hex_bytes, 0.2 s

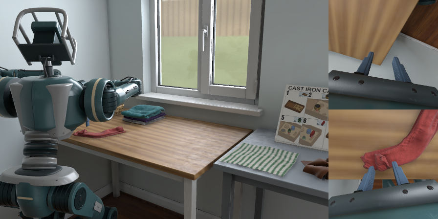R -450 464 1565, 1 100 -1, 93 -1 -36, 43. L -651 406 1654, -24 96 12, -44 1 -90, 47. Base. Camera 1291, 0 24 97, 100 1 0

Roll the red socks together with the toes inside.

7F87218077C37FB80093980080080080080080092E800800800
